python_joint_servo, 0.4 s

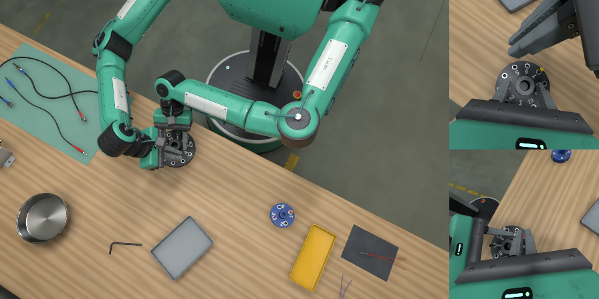R joints 62 23 -51 79 -86 97 -68, 630 -61 894, -28 53 -80, 88 47 0, 7. L joints 84 -1 -99 91 -129 96 113, 588 -100 838, 54 20 -81, 34 -94 -1, 56. Torso joints 556. Camera 817 180 1780, -28 -13 -95, -41 91 0
right.servo_j([1.089, 0.402, -0.891, 1.374, -1.499, 1.696, -1.189])
right.gripper.move(0.007)
left.servo_j([1.464, -0.014, -1.732, 1.585, -2.250, 1.668, 1.975])
left.gripper.move(0.056)
torso.move(0.556)

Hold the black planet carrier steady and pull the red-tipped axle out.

right.servo_j([1.135, 0.384, -0.886, 1.290, -1.492, 1.716, -1.231])
right.gripper.move(0.000)
left.servo_j([1.537, -0.006, -1.659, 1.617, -2.181, 1.733, 1.944])
